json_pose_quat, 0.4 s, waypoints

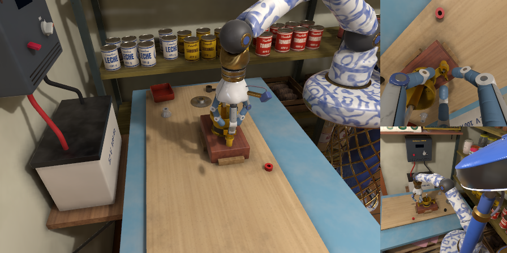R 592 242 143, 0 0 -100, 94 35 0, 35, tips 0 -26 146, 22 13 146, -22 13 147. Base. Camera 771 828 593, -9 -80 -60, -99 14 -5
{"arm": {"position": [0.592, 0.242, 0.143], "rotation": [0.000, 0.570, 0.822, 0.000], "gripper": 0.035, "thumb": [0.000, -0.026, 0.146], "index": [0.022, 0.013, 0.146], "middle": [-0.022, 0.013, 0.147]}, "base": [0.000, 0.000, 0.000]}

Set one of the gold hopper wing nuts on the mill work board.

{"arm": {"position": [0.592, 0.241, 0.118], "rotation": [0.000, 0.598, 0.801, 0.000], "gripper": 0.036, "index": [0.023, 0.013, 0.147]}}
